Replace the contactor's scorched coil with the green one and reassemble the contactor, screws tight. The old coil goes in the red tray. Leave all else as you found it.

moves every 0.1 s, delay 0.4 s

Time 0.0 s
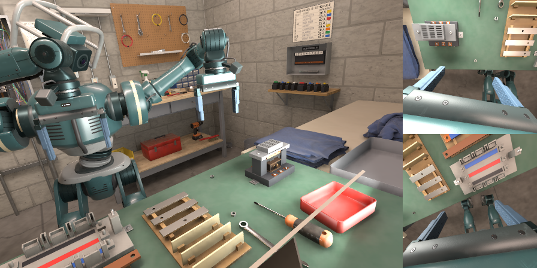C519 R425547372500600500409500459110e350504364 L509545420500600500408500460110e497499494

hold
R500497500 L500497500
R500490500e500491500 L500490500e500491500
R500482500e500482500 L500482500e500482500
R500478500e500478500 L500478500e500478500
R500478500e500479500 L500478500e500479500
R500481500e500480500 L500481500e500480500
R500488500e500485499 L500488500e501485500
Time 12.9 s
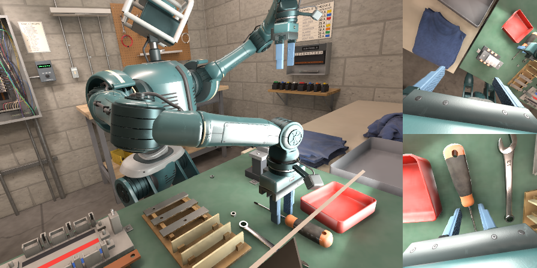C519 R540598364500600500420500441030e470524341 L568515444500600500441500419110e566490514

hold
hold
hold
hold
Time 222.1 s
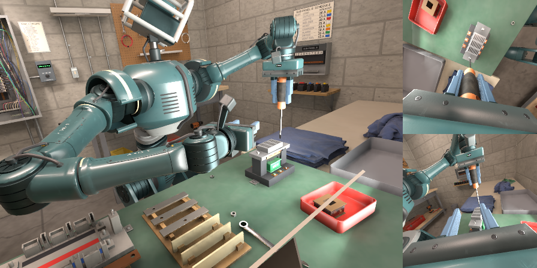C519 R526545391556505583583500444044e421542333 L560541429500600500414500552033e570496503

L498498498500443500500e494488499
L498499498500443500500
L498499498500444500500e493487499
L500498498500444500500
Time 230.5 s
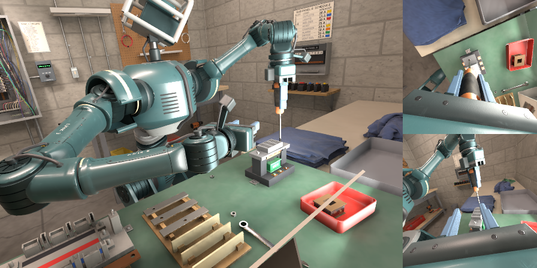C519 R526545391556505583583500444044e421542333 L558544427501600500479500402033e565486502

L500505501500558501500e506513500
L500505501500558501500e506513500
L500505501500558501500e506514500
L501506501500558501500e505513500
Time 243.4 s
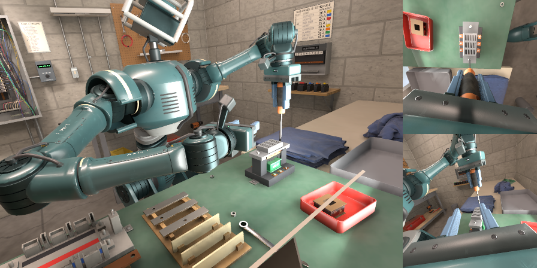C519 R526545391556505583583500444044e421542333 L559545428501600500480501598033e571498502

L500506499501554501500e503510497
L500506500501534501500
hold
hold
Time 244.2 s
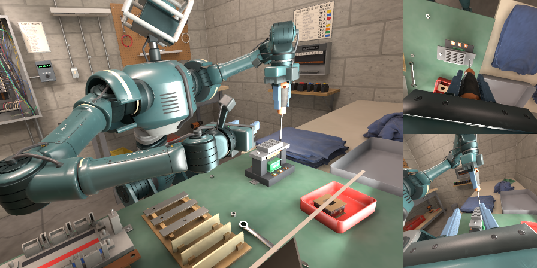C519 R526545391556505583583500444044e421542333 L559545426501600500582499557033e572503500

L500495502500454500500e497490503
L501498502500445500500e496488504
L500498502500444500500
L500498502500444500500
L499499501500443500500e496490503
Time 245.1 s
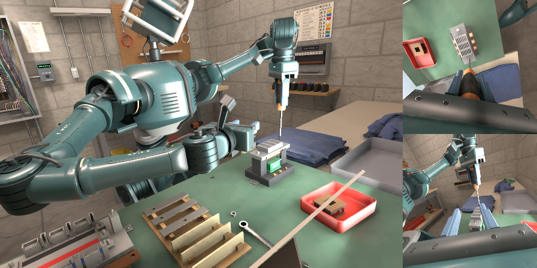C519 R526545391556505583583500444044e421542333 L559542428500600500474500597033e570496502

L498498499500443500500e495488501
L498499500500443500500
L499499500500444500500e493487501
L499499499500443500500
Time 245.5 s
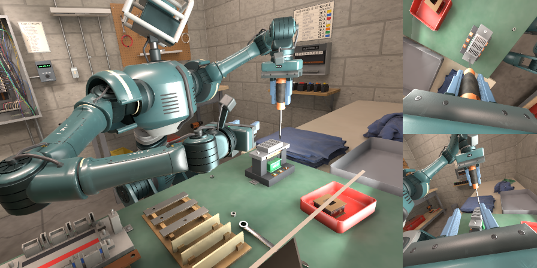C519 R526545391556505583583500444044e421542333 L559541428500600500409500542033e568492502

L500498498500443500500
L500499498500444500500e492487499
L500499498500443500500
L501498498500443500500e491485499
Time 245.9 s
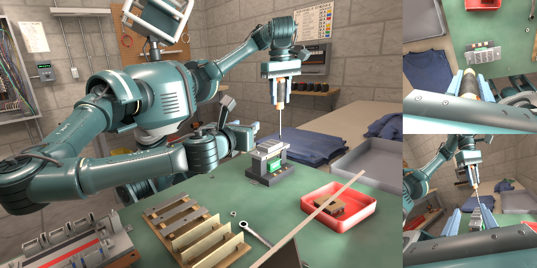C519 R526545391556505583583500444044e421542333 L558541428500600500405500467033e566488503

L501498499500443500500
L501499499500443500500e489486499
L502499499500443500500
L502498499500448500500e489486498
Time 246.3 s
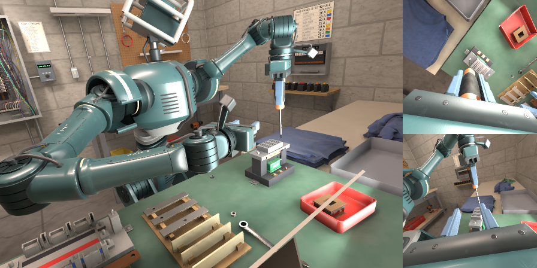C519 R526545391556505583583500444044e421542333 L558541427500600500475500403033e562481502

L501499500500468500500
L500500500500489500500
hold
L500500500
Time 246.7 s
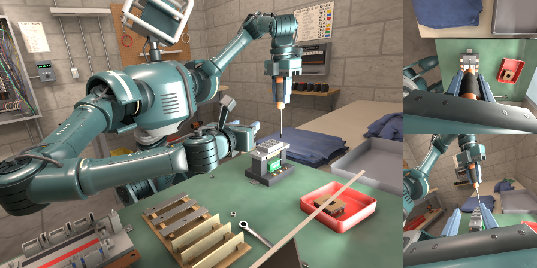C519 R526545391556505583583500444044e421542333 L559540427500600500556500417033e557474501

L500501500
L498507499
L496513498
L497514498
L499511500500504500500
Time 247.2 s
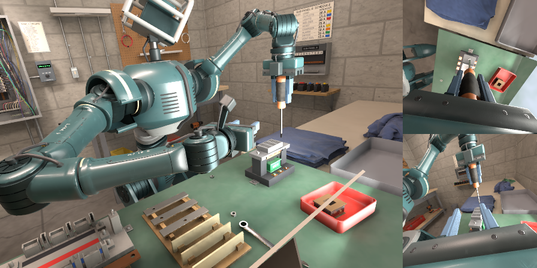C519 R526545391556505583583500444044e421542333 L559540427500600500564500423033e556474501

L499506501500522500500
L499506501500541500500e509511503
L499506502500550501500e509513504
L500506502500552501500e510515504
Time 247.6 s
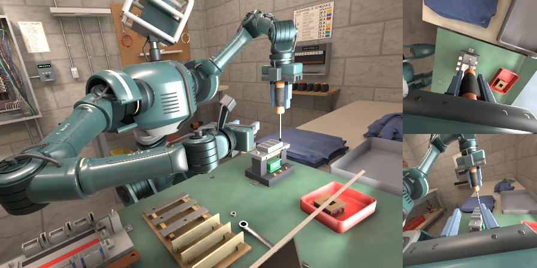C519 R526545391556505583583500444044e421542333 L558545426500600500563500422033e558475500

L500506502500552501500e511516503
L500506502500552501500e511515503
L500506502500552501500e510515503
L501506502500552501500e509515503
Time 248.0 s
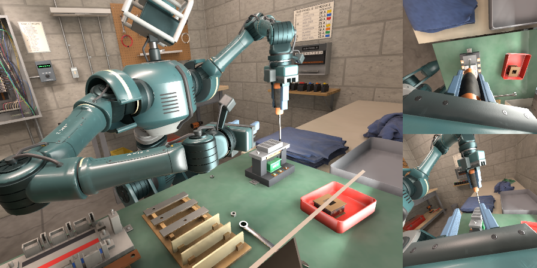C519 R526545391556505583583500444044e421542333 L558545427501600500507500400033e561480501

L501506502500552501500e508515503
L501506502500552501500e508514502
L501506502500552501500e507513502
L502506501500553501500e507514501
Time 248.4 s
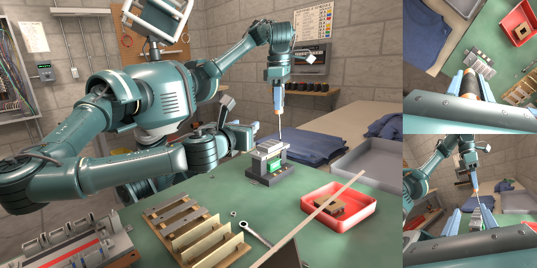C519 R526545391556505583583500444044e421542333 L558545427501600500434500424033e565485502

L502506501500553501500e507514500
L502506501500549501500e506512500
L501506501501531501500
L500506500501512501500
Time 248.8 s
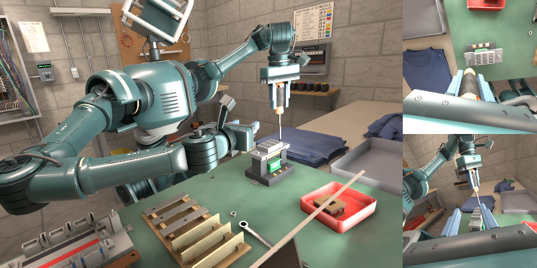C519 R526545391556505583583500444044e421542333 L558545428501600500400501493033e567490503

hold
hold
L500507501500512501500
L500507501500522501500
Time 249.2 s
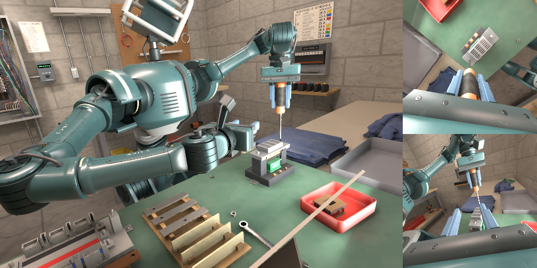C519 R526545391556505583583500444044e421542333 L559545428501600500411501545033e569492503

L501507501501525501500
L501507500501524501500
L500507500501516501500
hold
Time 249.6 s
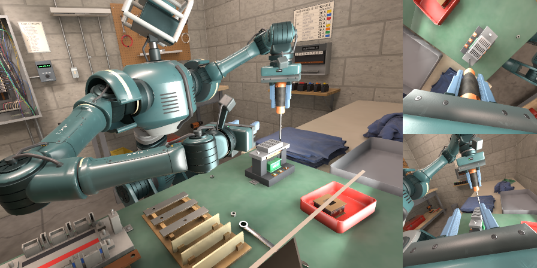C519 R526545391556505583583500444044e421542333 L559545428501600500414501552033e569493503

L500507501
hold
L500506501
L499505501501496501500e499498501
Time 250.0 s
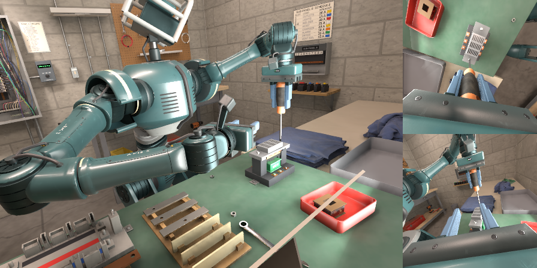C519 R526545391556505583583500444044e421542333 L559545428501600500433501574033e570495502

L499503501501491501500
L499500501501492501500
L499497501
L500493501
L499490501500499501500
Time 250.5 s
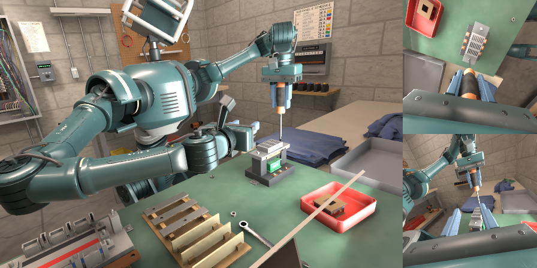C519 R526545391556505583583500444044e421542333 L559545428501600500430501571033e569494503

L500491500500493500500
L500493499500485500500
L499492498500476500500
L497491497500468500500e494487498
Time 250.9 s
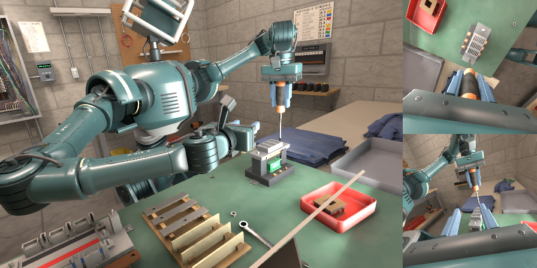C519 R526545391556505583583500444044e421542333 L559543428500600500426500567033e569493503

L491494493500460500500e492484494
L485497489500454500500e491484490
L482500488500450500500e490485488
L482500488500449500500e489484487
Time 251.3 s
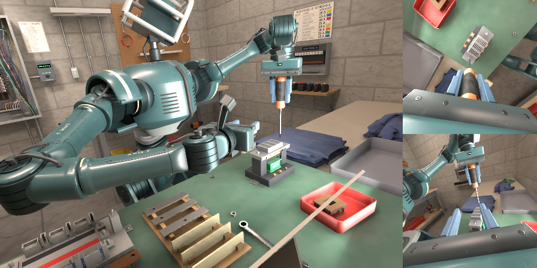C519 R526545391556505583583500444044e421542333 L559539428500600500410500544033e567490502

L482499488500449500500e488483487
L482499487500448500500e487483486
L483500487500449500500e485483486
L484500487500449500500e483482486
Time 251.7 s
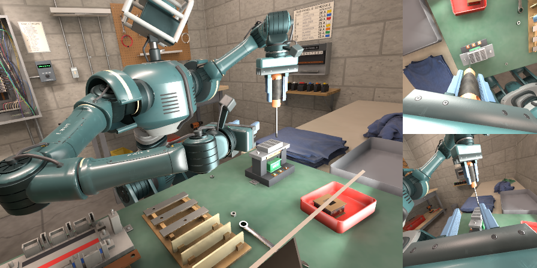C519 R526545391556505583583500444044e421542333 L552538423500600500403500474033e563483497

L484500487499449500500e482482487
L485499487499451500500e482483487
L487499489500457500500e483486488
L489500491500464500500e484489490
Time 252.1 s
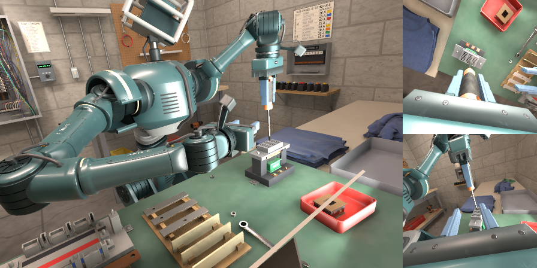C519 R526545391556505583583500444044e421542333 L545538417500600500450500413033e556475490

L492500494500473500500
L495499496499482500500
L498500498499491500500e501501498
L499500499
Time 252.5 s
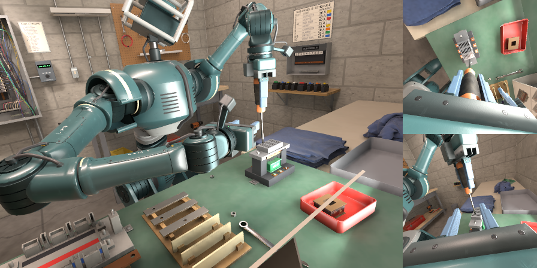C519 R526545391556505583583500444044e421542333 L539538413500600500511500401033e550469485

hold
hold
hold
L498505499501500501500
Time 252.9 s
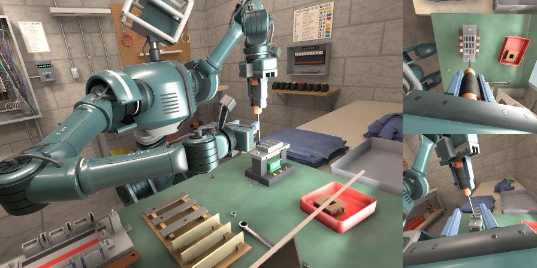C519 R526545391556505583583500444044e421542333 L536538410501600499540499408033e548468483

L496510498501499501500
L497511498
L499511500
L500511501
L500508500500504500500
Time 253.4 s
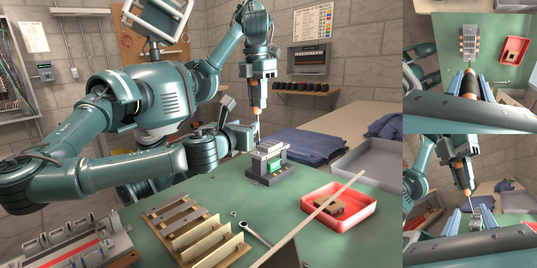C519 R526545391556505583583500444044e421542333 L536540410500600500540500409033e548468482

L499505500500524500500e507507499
L499504501500546500500e513513500
L499504502500556501500e517517501
L500504503500557501500e517518502
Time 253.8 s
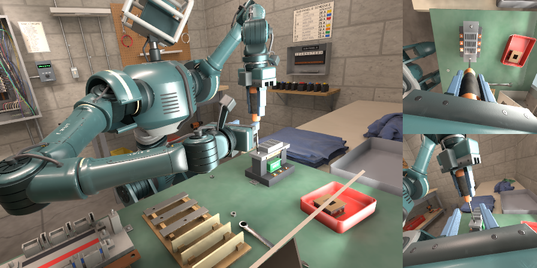C519 R526545391556505583583500444044e421542333 L535544410500600500540500408033e549470481

L500504503500558501500e516518502
L501504502500558501500e515519501
L501504502500557500500e514519500
L501505502500557500500e513518500
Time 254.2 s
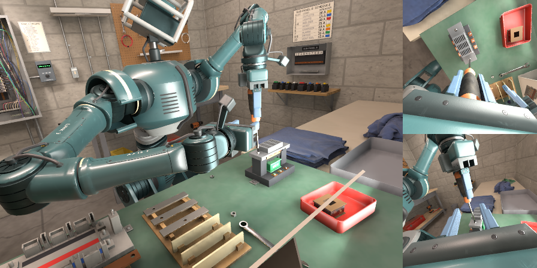C519 R526545391556505583583500444044e421542333 L535544410501600501474501403033e555475481

L502505502500558501500e512517500
L503505501500558501500e511518500
L503505501500558501500e510518499
L503505500500557501500e510518499
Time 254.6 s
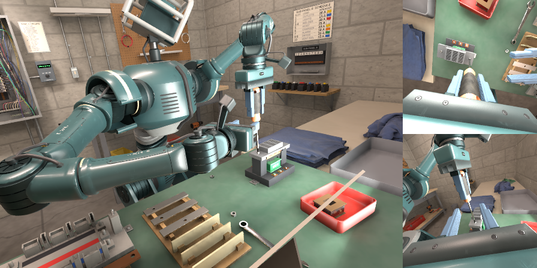C519 R526545391556505583583500444044e421542333 L535544412501600500409501458033e560483482

L502505500500557500500e509517498
L502505499500558500500e507517497
L502505499501558501500e507517498
L502505498501557501500e506516496
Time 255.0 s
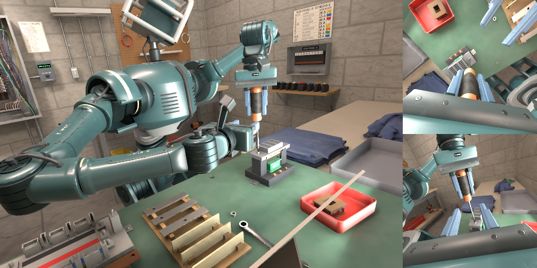C519 R526545391556505583583500444044e421542333 L536544412501600500409501542033e564489482

L501505498500557501500e505515496
L501505498500558500500e505516496
L500505498500558500500e504515495
L500505498501557500500e503513495
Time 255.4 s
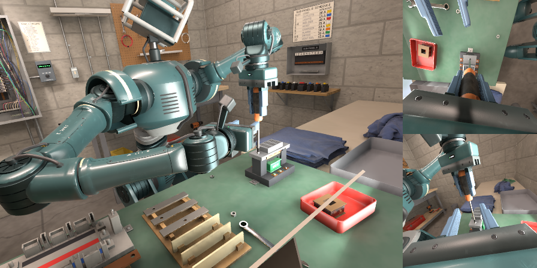C519 R526545391556505583583500444044e421542333 L537544412501600499474501597033e567495481

L499505498501558500500e502512494
L499506498501554501500e502512495
L499506499501534501500
hold
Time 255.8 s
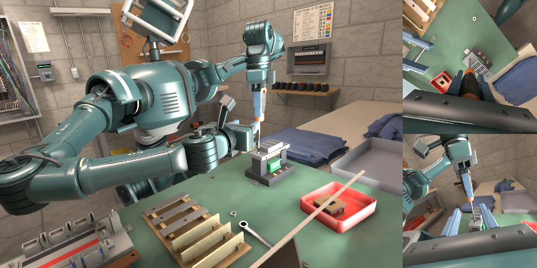C519 R526545391556505583583500444044e421542333 L537544410500600499557501582033e568501479

L500505501
hold
hold
L500499501
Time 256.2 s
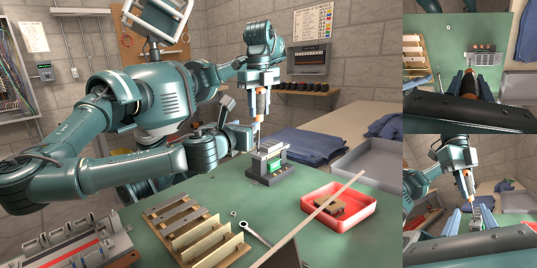C519 R526545391556505583583500444044e421542333 L537544410500600499594500535033e568503477

L500493501501497500500
L501491502501477500500
L501495502500454500500e498489504
L501498502500445500500e498487507
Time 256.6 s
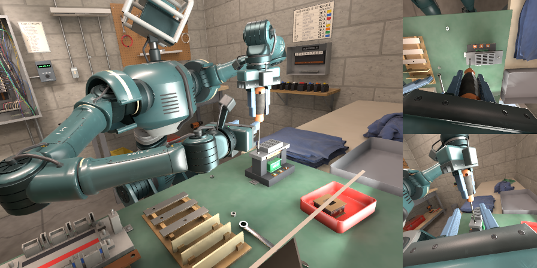C519 R526545391556505583583500444044e421542333 L537544410500600499594501533033e569503477

L501499502500443500500
L501498503500443500500e497488506
L500498503500443500500
L499499502500443500500e496486505
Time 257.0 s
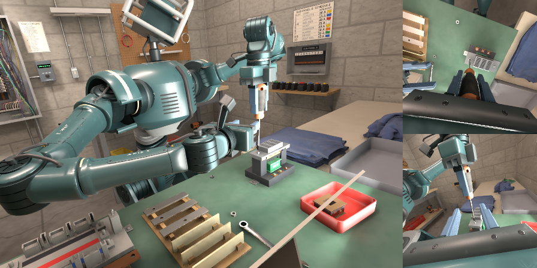C519 R526545391556505583583500444044e421542333 L537542411500600500561500579033e568499479

L499499502500444500500
L498498502500444500500e494485504
L498499501500443500500
L498499500500443500500e492485502
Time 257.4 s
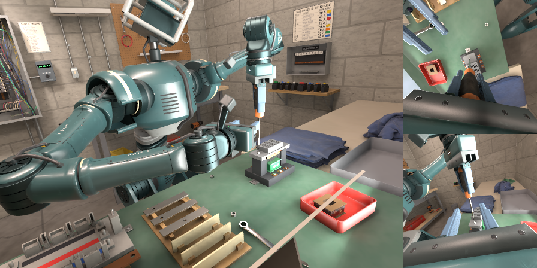C519 R526545391556505583583500444044e421542333 L538541412500600499478501598033e566493481

L498499500500444501500
L498498500500443500500e490484502
L498498499500443500500
L498498498500443500500e489483501
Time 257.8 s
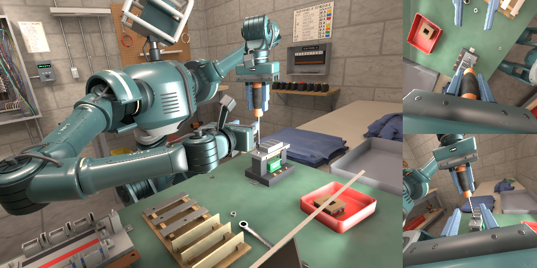C519 R526545391556505583583500444044e421542333 L537541412501600500411501546033e563487483

L499499498500444500500
L499499498500444500500e487483500
L500499498500443501500
L500498498500443500500e485483500
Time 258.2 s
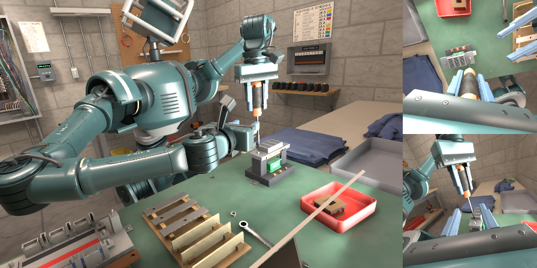C519 R526545391556505583583500444044e421542333 L536540412501600500408501462033e559480483

L501498498500443500500
L501498498500444500500e483484500
L502499498500447500500e490491500
L501499499500468500500
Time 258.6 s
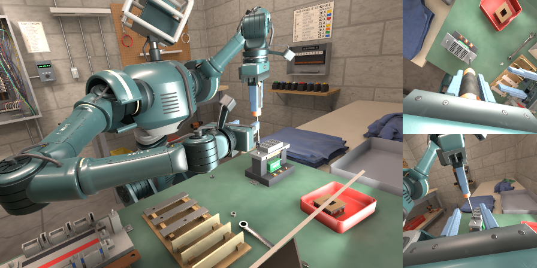C519 R526545391556505583583500444044e421542333 L536540411500600501470501405033e553473483

L500500500500489500500
L500500500
hold
L500501500
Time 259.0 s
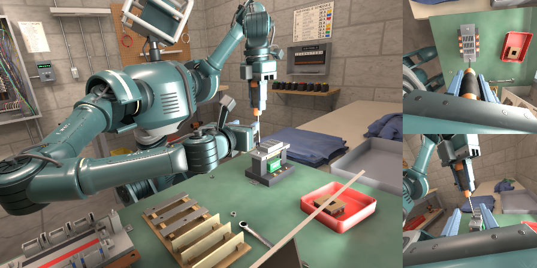C519 R526545391556505583583500444044e421542333 L536539410499600501539501408033e548469482

L497508499
L495514498499501500500
L497513498
L499509500500504500500
L499505501500524500500
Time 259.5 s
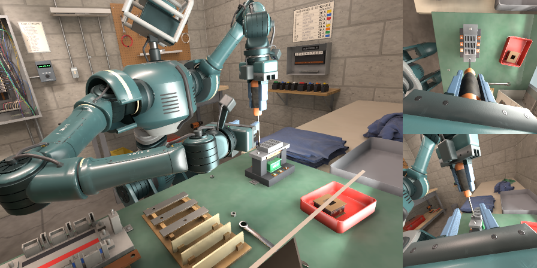C519 R526545391556505583583500444044e421542333 L536540410500600500541501409033e548469482

L499504502500546500500
L500504502500555501500e517518502
L501504502500557501500e516518502
L501504502500558501500e516518502
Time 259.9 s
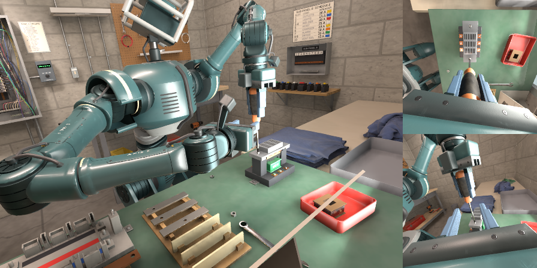C519 R526545391556505583583500444044e421542333 L535544410500600500533500406033e550471481

L502504501499558501500e515518501
L502504500499557501500e513519500
L502505499499557500500e512519498
L501505498499558500500e511518498
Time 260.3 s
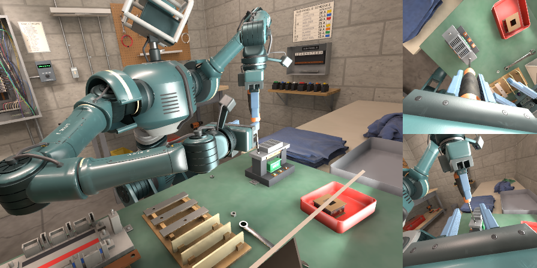C519 R526545391556505583583500444044e421542333 L535544411500600501453501412033e557478481

L501505497499558501500e510517498
L500505497499557501500e509517498
L499505498499557502500e509517499
L498505499499558502500e509517500
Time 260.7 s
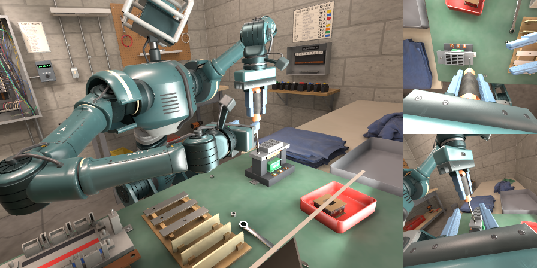C519 R526545391556506583583500444044e421542333 L535544411500600501405501468033e561484481

L498505500499558502500e508517500
L499505501500558502500e508517500
L500505501500558502500e508517500
L501505501500558502500e507517500
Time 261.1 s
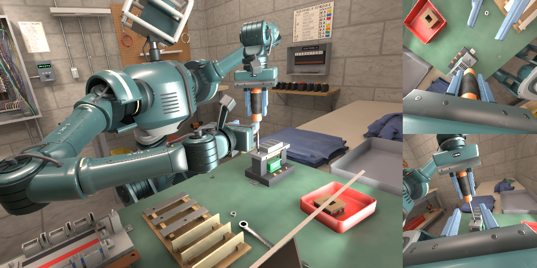C519 R526545391556506583583500444044e421542333 L536544411502600501415501552033e564490480

L502505501501557502500e506516500
L502505500501557502500e505515498
L502505499501558501500e504515496
L501506499501558500500e503514495
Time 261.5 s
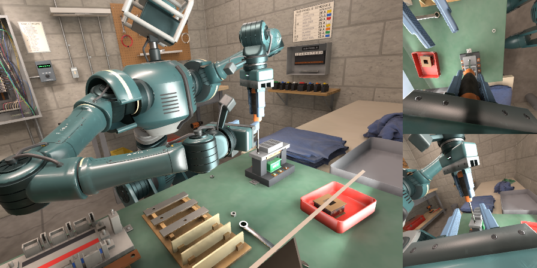C519 R526545391556505583583500444044e421542333 L536544411502600500496500600033e567497479

L501506498500554500500e502512496
L501506499500534500500
hold
L501506500500502500500
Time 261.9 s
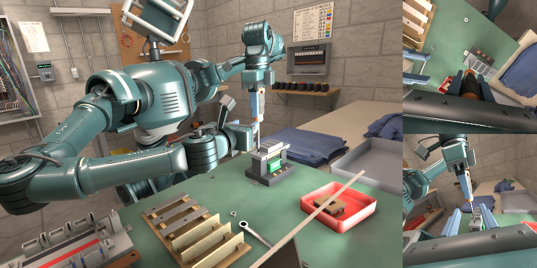C519 R526545391556505583583500444044e421542333 L537544411500600499566500575033e568501478

hold
L501504499
L501499499
L501494500500496500500
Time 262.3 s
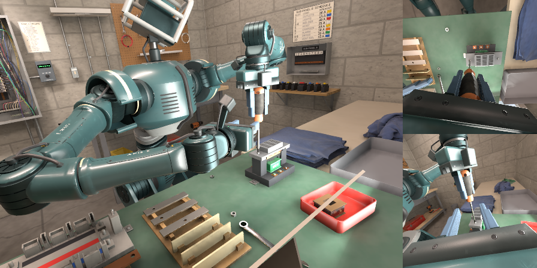C519 R526545391556505583583500444044e421542333 L537544410500600500594500533033e569504477

L501492501500476500500
L500495502500455500500e498489504
L500498502500445500500e497487504
L501499501500443500500
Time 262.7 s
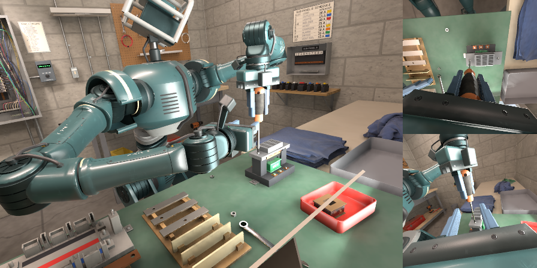C519 R526545391556505583583500444044e421542333 L537543410500600500594500535033e569503477

L500499502500444500500e496486504
L500498502500443500500
L500498501500443500500
L499499501501443500500e495487503
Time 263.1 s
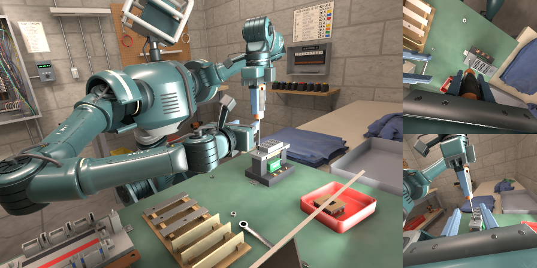C519 R526545391556505583583500444044e421542333 L537542411500600500543500590033e568499479

L499499501501443500500
L499498500500443500500e494485504
L499498500500444500500
L499499500500444500500e492485503
